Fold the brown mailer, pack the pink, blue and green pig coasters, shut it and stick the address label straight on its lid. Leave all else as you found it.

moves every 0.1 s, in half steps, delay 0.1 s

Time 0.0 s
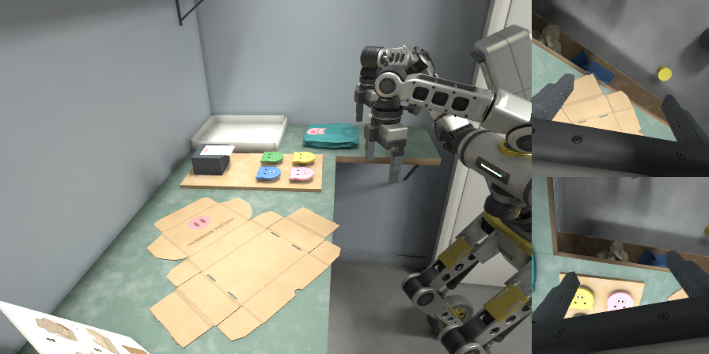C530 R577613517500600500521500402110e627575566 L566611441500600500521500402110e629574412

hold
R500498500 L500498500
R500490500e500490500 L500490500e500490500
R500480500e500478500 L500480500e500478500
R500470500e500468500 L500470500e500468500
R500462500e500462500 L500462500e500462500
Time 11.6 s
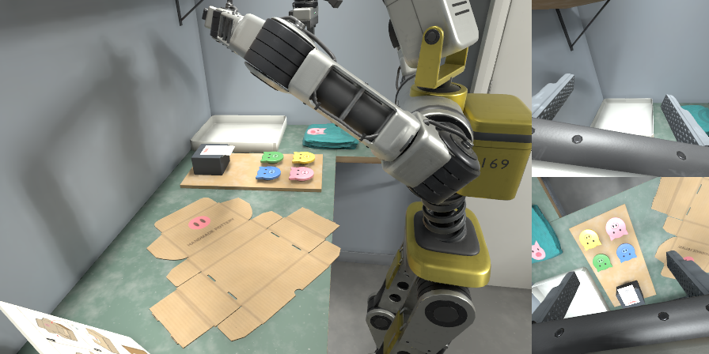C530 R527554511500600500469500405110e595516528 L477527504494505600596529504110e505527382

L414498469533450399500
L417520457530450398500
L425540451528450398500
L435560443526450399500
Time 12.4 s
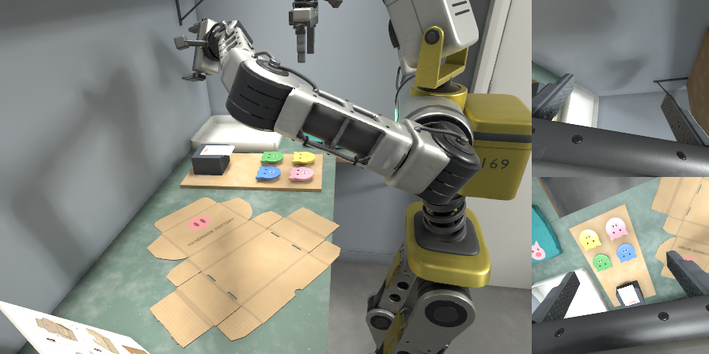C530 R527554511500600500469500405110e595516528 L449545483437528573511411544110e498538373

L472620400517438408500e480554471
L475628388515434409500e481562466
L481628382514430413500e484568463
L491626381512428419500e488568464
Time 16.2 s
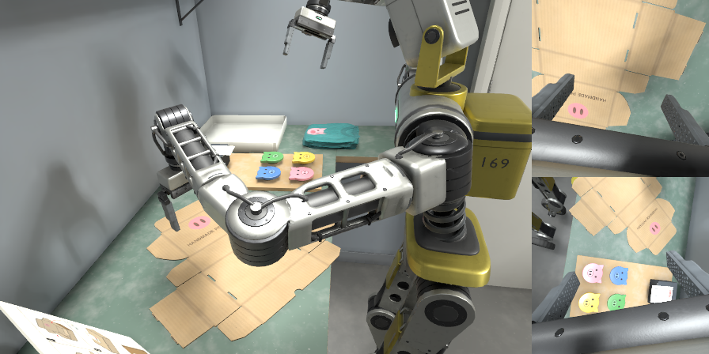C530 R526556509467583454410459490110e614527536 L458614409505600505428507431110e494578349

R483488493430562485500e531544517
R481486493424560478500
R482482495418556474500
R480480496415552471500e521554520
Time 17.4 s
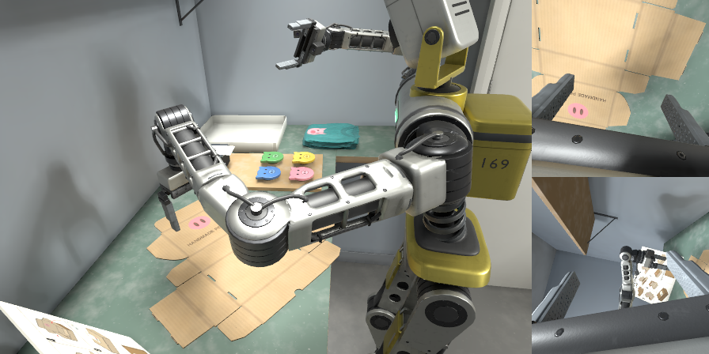C530 R510545508425494434474594521110e623560547 L458614409505600505428507431110e494579349

R439510511376504441500e456558514
R429524508376502435500e447556513 Le499498498
R423542495377498430500e437548512
R421558475382496427500
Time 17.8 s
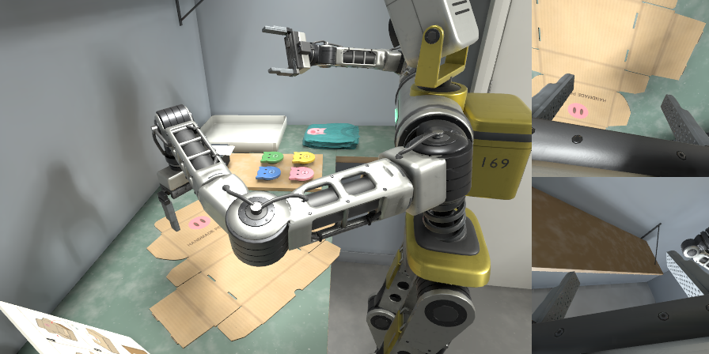C530 R497548511415476453514576436110e614573550 L458614409505600505428507431110e494578348

R424580453390494420500
R434594433403494416500e418522499
R452602415418494415500e419504497
R471606404430496413500e417494491
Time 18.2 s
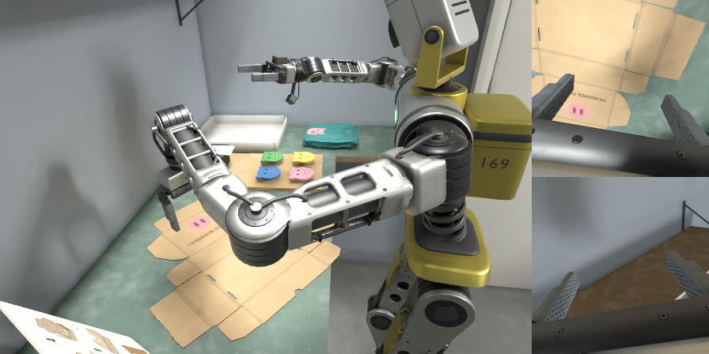C530 R481563502407494463537490408110e597580551 L458614409505600505428507431110e494578348

R492610397443498413500e423490489
R514606399458502415500e426482486
R531602408471504417500e429474483
R546596420481506420500e435470481
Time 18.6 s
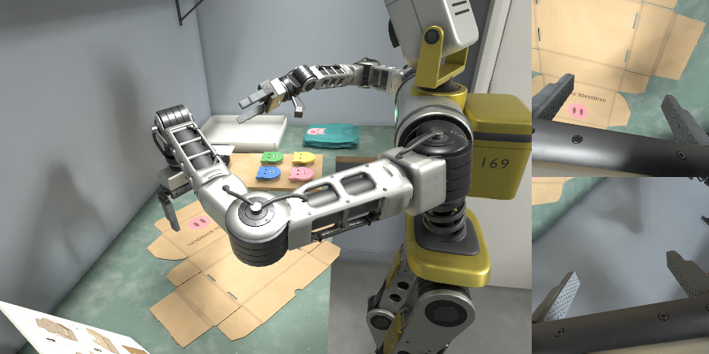C530 R478586480416533457512434426110e580578549 L458614409505600505428507431110e494578348

R555590436489510426500e443470480
R560580451498512434500e450468481
R563570467506514441500e455466479 Le500498500
R563560480511514448500e462468481
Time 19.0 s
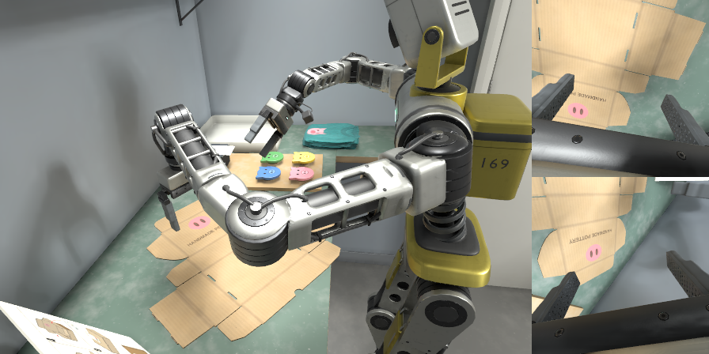C530 R489605466441568457470432434110e568572545 L458614409505600505428507431110e494578349

R560548489512514454500e466468479
R554538497514512460500e471472482
R545530502515512468500e476480485
R537524505513510475500e481480485
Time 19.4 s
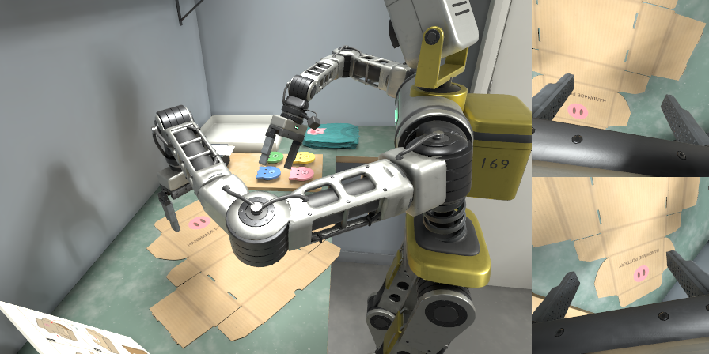C530 R502616463465588469442453433110e560565541 L458614409505600505428507431110e494578348

R530518507511508482500e489482491
R521510506508506487500
R511506503
hold
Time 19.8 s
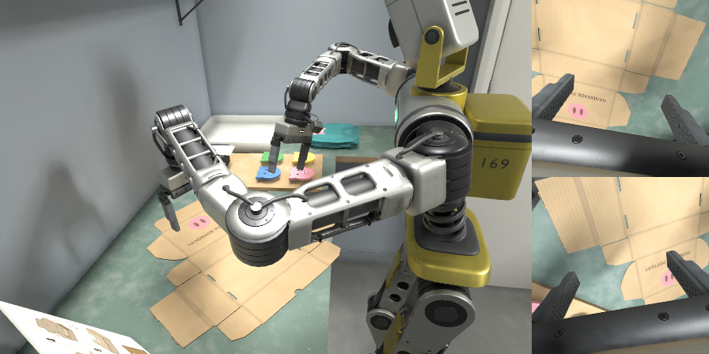C530 R509620464477595478432468434110e557562539 L458614409505600505428507431110e494578348

hold
R500500500500500500500
hold
R498504501502500499490 L498506501500500500490
R486526502504500494500 L482534504
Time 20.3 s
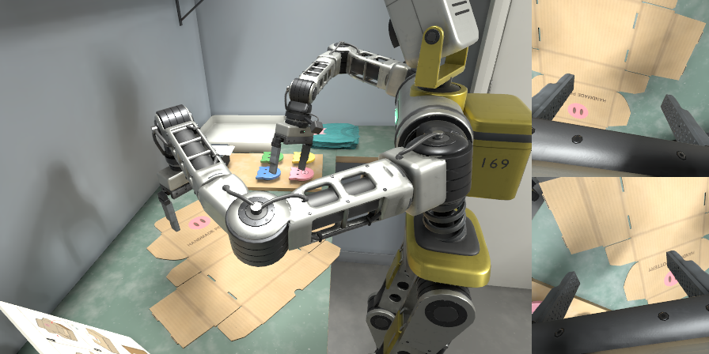C530 R509620464477595479431469434105e557562539 L458614409505600505428507431110e494578348

R474552504510500491490 L462564506500500500490
R466566507511500488500 L452580507
R466566507511500488490 L452582507500500500490
R468564506511500488500e462522466 L454582506
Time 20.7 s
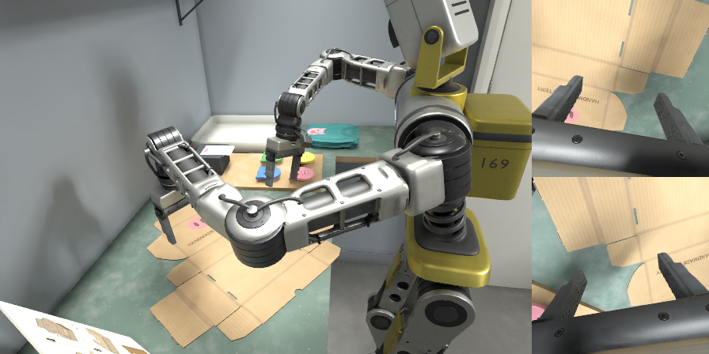C530 R504631465485598485429478433080e551565535 L450627410505600505428507431081e494582352

R468566506513500489490e461520462 L452580507501500502489
R468566506513500489500e463522464 L452580507
R470560505511500490500 L456574508
R482538504 L472548505
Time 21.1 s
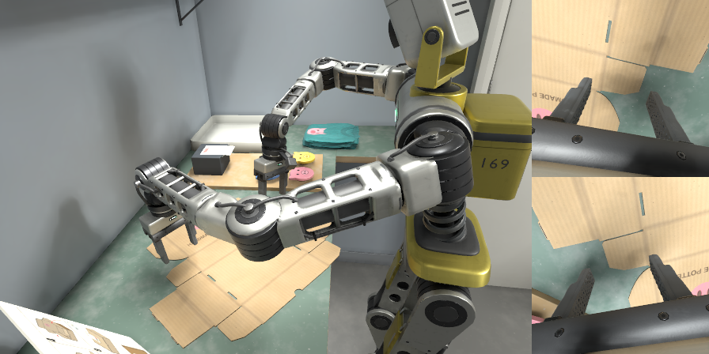C530 R497645467493600494428491431070e543570527 L440644412505600505428507431069e493588361

R494512502501500497500
hold
hold
R499538498 L502540499
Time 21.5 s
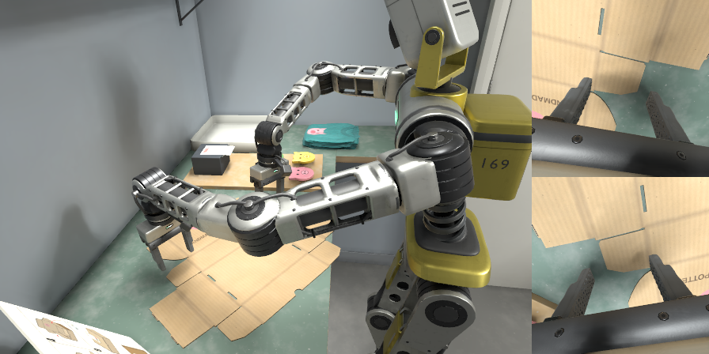C530 R496648467496600495428494431070e541573524 L438648412505600505428507431069e493590366

R499572498 L506574498500498500500
R501568497 L506568498
R499536498 L502536499
R499518498 L501518502
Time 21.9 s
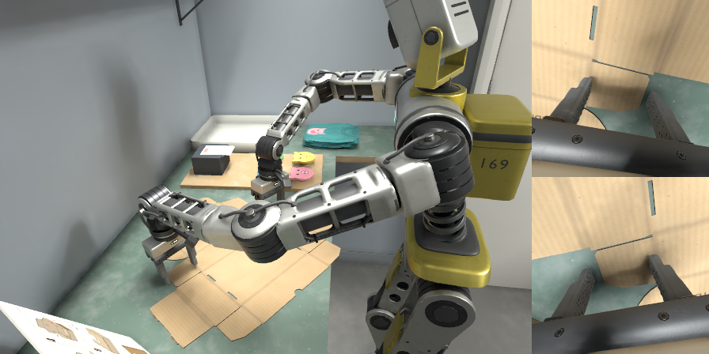C530 R495660467496600495428494431070e540579522 L438660412505600505428507431069e494594367

R500512500 L501512502
L500506500
hold
L500506500
